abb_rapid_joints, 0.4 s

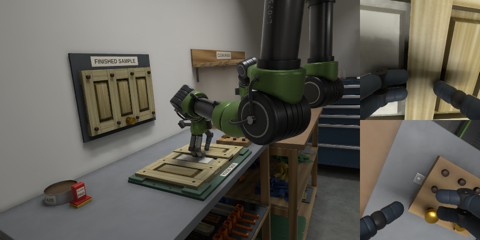R joints 31 -8 120 -17 -76 -155, 390 -442 92, 0 0 -100, -55 84 0, 37, tips 0 -27 129, 12 26 130, -12 26 130. L joints -28 0 98 42 -75 115, 421 -62 21, 1 -13 -99, 0 -99 13, 29, tips 0 24 129, 12 -22 130, -12 -22 131. Torso joints 716. Base. Camera 3 678 320, 56 -81 -19, -83 -55 -9
T_ROB_R: MoveAbsJ [30.8,-8.2,120.4,-16.8,-75.9,-155.4], vmax, fine, tool0;
T_ROB_R: g_MoveTo 36.8;
T_ROB_R: Set_thumb [0.0,-27.5,128.9];
T_ROB_R: Set_index [11.5,26.4,130.3];
T_ROB_R: Set_middle [-11.5,26.5,130.4];
T_ROB_L: MoveAbsJ [-28.5,0.1,97.9,41.9,-74.5,115.3], vmax, fine, tool0;
T_ROB_L: g_MoveTo 28.7;
T_ROB_L: Set_thumb [0.0,24.3,129.4];
T_ROB_L: Set_index [11.5,-21.5,130.1];
T_ROB_L: Set_middle [-11.5,-21.5,130.7];
Set_torso [716.3];
Set_base [0.0,0.0,0.0];

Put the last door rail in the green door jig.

T_ROB_R: g_MoveTo 36.9;
T_ROB_R: Set_thumb [0.0,-26.7,128.8];
T_ROB_R: Set_index [11.5,26.2,130.2];
T_ROB_R: Set_middle [-11.5,26.2,130.3];
T_ROB_L: MoveAbsJ [-28.4,0.2,97.7,42.1,-74.5,115.1], vmax, fine, tool0;
T_ROB_L: g_MoveTo 36.1;
T_ROB_L: Set_thumb [0.0,27.9,129.4];
T_ROB_L: Set_index [11.5,-24.9,130.1];
T_ROB_L: Set_middle [-11.5,-24.8,130.5];
Set_base [0.0,0.1,0.0];
